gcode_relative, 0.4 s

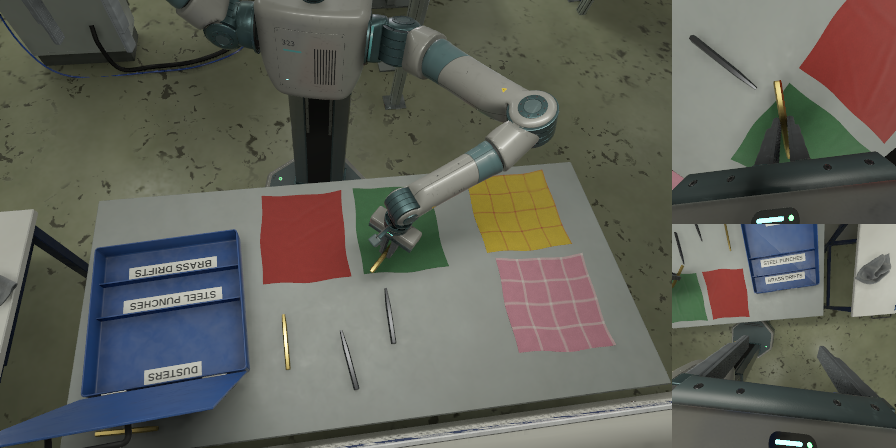R 432 -368 1490, 0 0 -100, 0 -100 0, 128. L 563 276 965, 1 0 -100, -51 -86 0, 13. Base. Camera 1045 144 2045, -45 -2 -89, -11 99 4

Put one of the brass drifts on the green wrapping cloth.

T1 G91 G1 X0.0 Y0.4 Z0.1
T2 G91 G1 X-57.2 Y10.5 Z0.9 A0.4 B-0.1 C-15.0 S8.7
